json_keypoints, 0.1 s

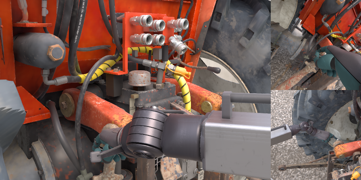R 488 684 998, 36 16 -92, 84 38 39, 0, tips 33 78 95, 29 111 115, 5 29 74, -8 26 68, -19 29 65. Camera -157 618 1319, 98 1 -21, 1 -100 0
{"arm": {"points": [445.1, 665.5, 1108.9, 479.5, 680.4, 994.5, 496.3, 688.1, 1002.3], "thumb": [32.9, 78.0, 94.6], "index": [29.1, 110.6, 115.2], "middle": [5.4, 28.7, 74.3], "ring": [-8.1, 26.0, 68.1], "little": [-19.2, 28.6, 64.9]}}

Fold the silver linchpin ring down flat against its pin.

{"arm": {"points": [441.1, 665.5, 1116.3, 475.5, 680.5, 1001.9, 492.3, 688.1, 1009.7], "thumb": [32.9, 77.9, 95.0], "index": [29.1, 109.8, 115.8], "middle": [5.3, 28.7, 74.2], "ring": [-8.4, 25.9, 68.3], "little": [-17.9, 28.7, 64.7]}}
